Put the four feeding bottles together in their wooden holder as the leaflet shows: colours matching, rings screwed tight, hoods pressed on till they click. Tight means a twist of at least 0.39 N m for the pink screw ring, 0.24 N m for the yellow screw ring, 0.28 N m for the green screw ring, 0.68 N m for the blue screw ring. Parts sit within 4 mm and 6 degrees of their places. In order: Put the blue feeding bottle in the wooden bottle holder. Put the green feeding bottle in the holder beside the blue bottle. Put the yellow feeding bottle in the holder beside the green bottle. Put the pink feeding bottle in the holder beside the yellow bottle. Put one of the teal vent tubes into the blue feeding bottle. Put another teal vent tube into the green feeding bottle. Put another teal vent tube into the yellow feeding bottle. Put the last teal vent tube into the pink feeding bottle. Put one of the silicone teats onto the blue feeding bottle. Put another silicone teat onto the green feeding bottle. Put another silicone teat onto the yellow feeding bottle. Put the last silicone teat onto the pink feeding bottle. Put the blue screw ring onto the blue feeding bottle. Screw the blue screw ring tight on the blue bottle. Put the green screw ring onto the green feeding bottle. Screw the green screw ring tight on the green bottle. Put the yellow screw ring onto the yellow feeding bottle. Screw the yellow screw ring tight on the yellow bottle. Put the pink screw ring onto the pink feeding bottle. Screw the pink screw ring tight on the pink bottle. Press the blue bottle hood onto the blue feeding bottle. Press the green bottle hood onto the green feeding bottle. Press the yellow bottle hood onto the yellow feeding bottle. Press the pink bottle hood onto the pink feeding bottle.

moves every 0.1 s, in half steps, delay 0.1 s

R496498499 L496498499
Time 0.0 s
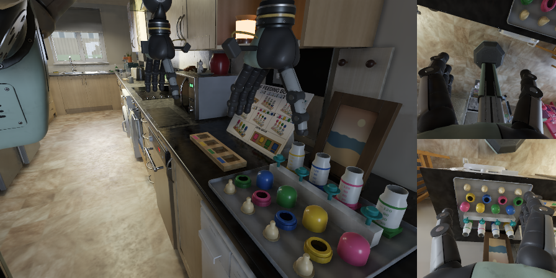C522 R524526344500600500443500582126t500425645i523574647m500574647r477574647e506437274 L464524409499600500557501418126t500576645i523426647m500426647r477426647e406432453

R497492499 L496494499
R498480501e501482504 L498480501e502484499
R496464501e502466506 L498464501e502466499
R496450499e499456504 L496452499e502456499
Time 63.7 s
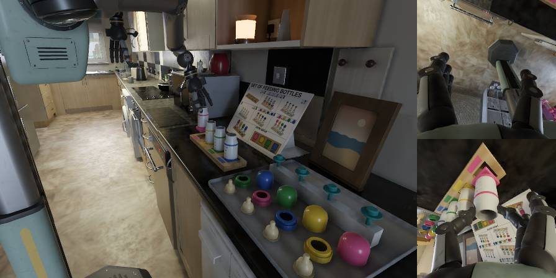C522 R488560502533594491526500597035t500473644i523578645m500525646r477578645e468458442 L393507520499600500564500423126t500576645i523426647m500426647r477426647e321429528

hold
R502498493
hold
hold
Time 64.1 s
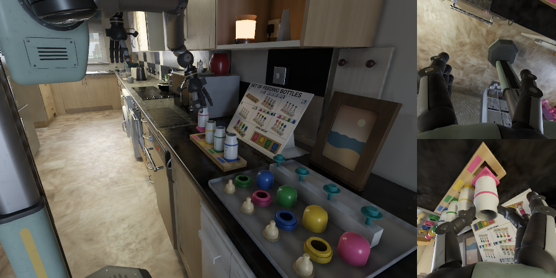C522 R489560502533594491526500597035t500473644i523578645m500525646r477578645e469458442 L393507520499600500564501423126t500576645i523426647m500426647r477426647e321429528

hold
R498514494499500498500
R496530493499500496500
R496532495
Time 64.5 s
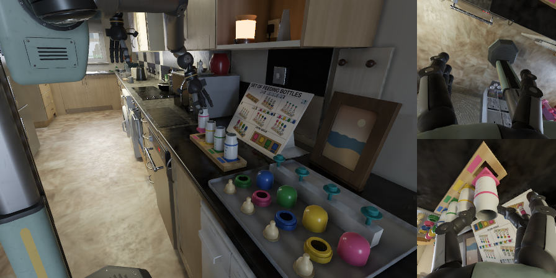C522 R488563501534594491526500597035t500473644i523578645m500525646r477578645e468460443 L393507520499600500564501423126t500576645i523426647m500426647r477426647e321429528

R501526496e494530506
R500514494e499522503
Re499514503
hold
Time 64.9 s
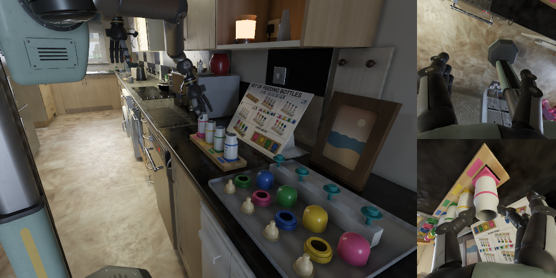C522 R488567501534593491526500597035t500473644i523578645m500525646r477578645e468464443 L393507520499600500564500423126t500576645i523426647m500426647r477426647e321429528

hold
hold
hold
hold
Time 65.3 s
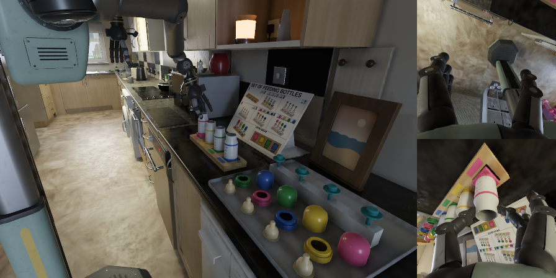C522 R488567501534593491526500597035t500473644i523578645m500525646r477578645e468464443 L393507520499600500564501423126t500576645i523426647m500426647r477426647e321429528

R499500498
R499502498
R499504498
R499506498
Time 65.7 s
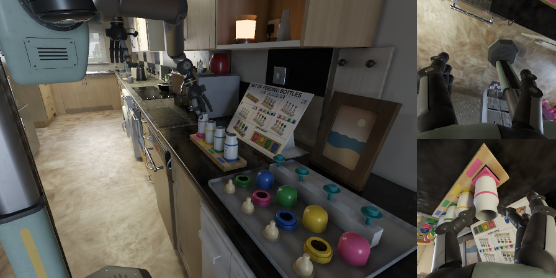C522 R488568502534593491526500597035t500473644i523578645m500525646r477578645e468465443 L393507520499600500564501423126t500576645i523426647m500426647r477426647e321429528

R499508496
R498510494
R499510496e501520504
R499508496e499520503
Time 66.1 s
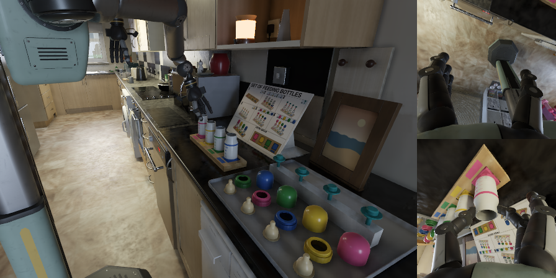C522 R488570502534593491525500597035t500473644i523578645m500525646r477578645e468467443 L393507520500600500564501423126t500576645i523426647m500426647r477426647e321429528

R501508496e497518505
R499510496e493516504
R499510496e495518504
R499498496e494504502
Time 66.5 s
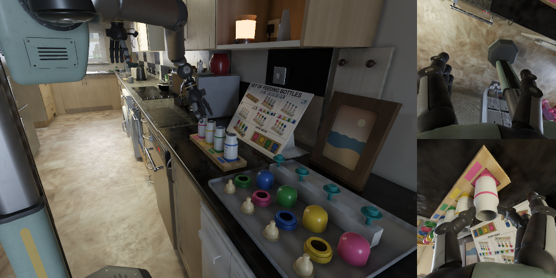C522 R488572502535593491526500597035t500473644i523578645m500525646r477578645e468470444 L393507520500600500564500423126t500576645i523426647m500426647r477426647e321429528

hold
hold
hold
hold
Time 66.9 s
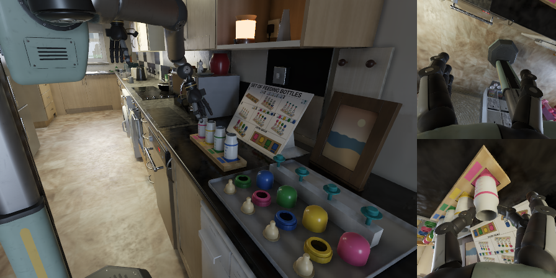C522 R488572502534593491525500597035t500473644i523578645m500525646r477578645e467469444 L393507520499600500564501423126t500576645i523426647m500426647r477426647e321429528

hold
R501496496t500510497m500484495
Rt500504499m500493498
R501496496t500499500m500500501
R499496496m500501500
Rt500499500
R499492496m500500499
R499476496t500498500m500502500
